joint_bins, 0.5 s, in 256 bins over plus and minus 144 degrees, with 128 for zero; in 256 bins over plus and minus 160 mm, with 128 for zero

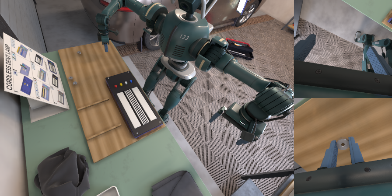R joints 79 96 -84 125 -92 85 -122, 310 -409 917, 0 0 -100, 48 88 0, 25. L joints 135 85 -107 100 99 -116 16, 352 479 1101, 0 0 -100, 0 -100 0, 110. Torso joints 370. Base. Camera 748 365 1564, -47 -34 -82, -71 69 12

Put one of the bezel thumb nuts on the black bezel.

131 118 129 136 129 132 115 0 128 128 128 128 128 128 128 255 128 128 128 128
